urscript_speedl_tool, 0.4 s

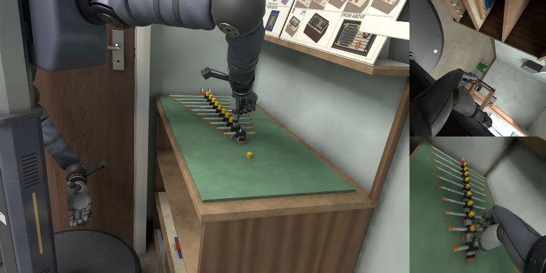R 134 352 999, 4 100 7, 27 -8 96, 8, tips 15 28 125, 16 59 122, 6 43 73, -10 40 65, -21 39 59. L -334 596 841, 7 -48 -87, -47 -79 40, 96, tips 15 12 123, 21 -106 124, 4 -106 125, -13 -107 122, -28 -104 102. Base. Camera 1217, 3 38 92, 100 -9 0

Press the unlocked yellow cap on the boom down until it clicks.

speedl(in_tool([-0.003, 0.001, -0.048, 0.00, 0.00, 0.00]), a=5) # right
rq_move(200) # right
set_thumb([-0.001, -0.009, 0.001]) # right
set_index([-0.001, 0.024, 0.002]) # right
set_middle([0.000, 0.000, 0.003]) # right
set_ring([0.000, 0.000, 0.000]) # right
set_little([0.000, 0.000, 0.000]) # right
speedl(in_tool([0.000, 0.000, 0.000, 0.00, 0.00, 0.00]), a=5) # left
rq_move(0) # left
set_thumb([0.000, 0.000, 0.000]) # left
set_index([0.000, 0.000, 0.000]) # left
set_middle([0.000, 0.000, 0.000]) # left
set_ring([0.000, 0.000, 0.000]) # left
set_little([0.000, 0.000, 0.000]) # left
set_base([0.000, 0.000, 0.000])
